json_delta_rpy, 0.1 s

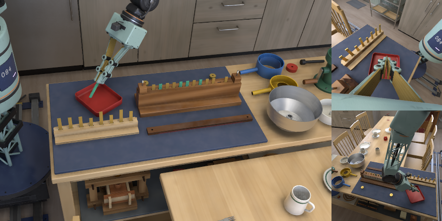R 539 15 124, -31 -53 -79, -87 50 0, 1. Base. Camera 1019 -1042 1081, -14 70 -69, 96 27 8

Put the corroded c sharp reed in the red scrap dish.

{"arm": {"position": {"x": -0.1, "y": -0.1, "z": -3.5}, "grip": 0.00}}
